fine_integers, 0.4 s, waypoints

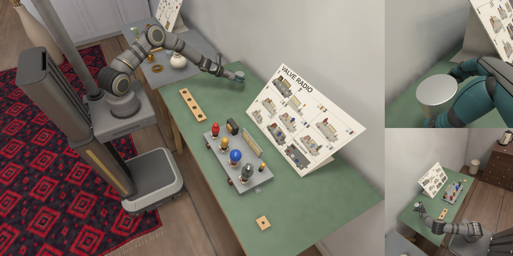R 718 3 83, 79 16 -59, 20 -98 0, 62, tips 13 2 105, 20 76 106, 5 76 105. Base. Camera 130 -727 835, 21 55 -81, 91 -42 -5
71803,295,8295,-27075,-2775,-13798,6193,1260,164,10478,1984,7636,10554,533,7596,10519,0,0,0

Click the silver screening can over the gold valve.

72167,368,8032,-27055,-2794,-13809,5132,1264,597,10477,1981,7011,10553,530,6813,10520,24,14,0
